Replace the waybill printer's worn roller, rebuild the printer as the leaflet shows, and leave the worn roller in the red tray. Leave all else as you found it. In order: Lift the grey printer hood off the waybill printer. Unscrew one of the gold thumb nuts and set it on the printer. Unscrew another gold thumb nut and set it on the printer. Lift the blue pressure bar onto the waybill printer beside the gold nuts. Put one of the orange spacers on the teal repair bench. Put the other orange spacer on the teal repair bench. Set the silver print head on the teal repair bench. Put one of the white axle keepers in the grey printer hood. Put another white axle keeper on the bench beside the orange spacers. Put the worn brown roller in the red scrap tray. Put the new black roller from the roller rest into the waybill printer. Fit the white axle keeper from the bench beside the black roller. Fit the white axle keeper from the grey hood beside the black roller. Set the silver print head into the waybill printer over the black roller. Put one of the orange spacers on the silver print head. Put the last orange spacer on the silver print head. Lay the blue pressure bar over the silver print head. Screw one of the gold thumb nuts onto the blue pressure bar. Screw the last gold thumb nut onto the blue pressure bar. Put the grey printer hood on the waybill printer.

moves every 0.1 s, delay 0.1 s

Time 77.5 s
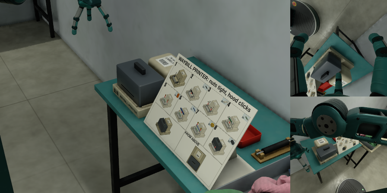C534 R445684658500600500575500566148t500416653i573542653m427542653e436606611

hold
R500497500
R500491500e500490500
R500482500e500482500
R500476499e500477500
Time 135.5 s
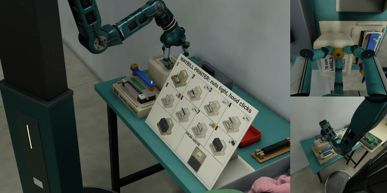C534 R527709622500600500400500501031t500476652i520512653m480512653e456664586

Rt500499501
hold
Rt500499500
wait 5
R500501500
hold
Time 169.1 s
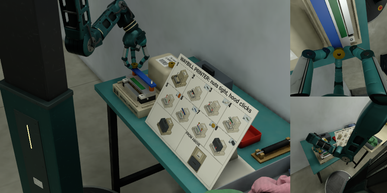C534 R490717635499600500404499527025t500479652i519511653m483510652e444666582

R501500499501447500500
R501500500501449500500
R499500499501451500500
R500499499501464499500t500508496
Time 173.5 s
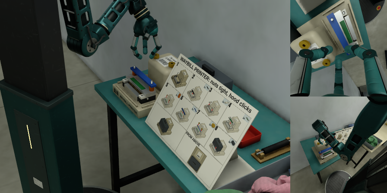C534 R500700621500600501413499549033t500475652i522513652m478512652e446666583

R500509499
R500503501
hold
hold
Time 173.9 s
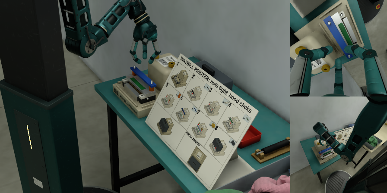C534 R500703620499600500414499551033t500475652i522513652m478512652e445666581

Rt500499500i501500500m499500500
Rt500491503i508504503m492504503
Rt500472506i524514505m476514505
Rt500457504i540523503m460523503
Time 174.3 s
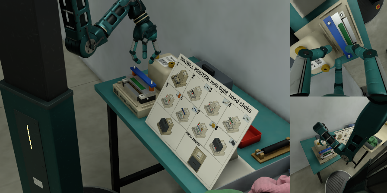C534 R500703620499600500414499551043t500470654i526515654m474515654e445666581

Rt500451497i542524497m458524497
Rt500466494i530517495m470517495
hold
hold
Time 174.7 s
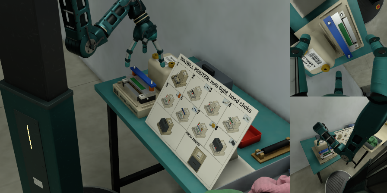C534 R500703620499600500414499551140t500420654i567539655m433539655e445666581

Ri502501499m498501499
Rt500501500
Rt500508500i498499499m502499499
R500500500500501500500t500514500i492496500m507496500
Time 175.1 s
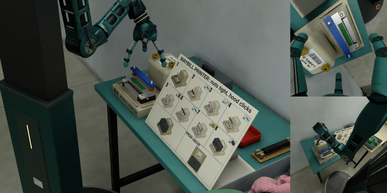C534 R500703620499600500414499551148t500415652i573542653m427542653e445666581

Rt500512500i490494500m510494500
Rt500509500i490494500m510494500
Rt500505500i490494500m510494500
Rt500504500i490494500m510494500
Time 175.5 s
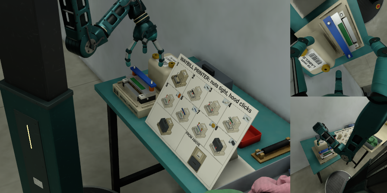C534 R500703620499600500414499551127t500429653i562536653m438536653e445666581

Rt500504500i490494500m510494500
Rt500506500i490494500m510494500
R500502500t500507500i490494500m510494500
R500508500t500508500i490494500m510494500e499508499
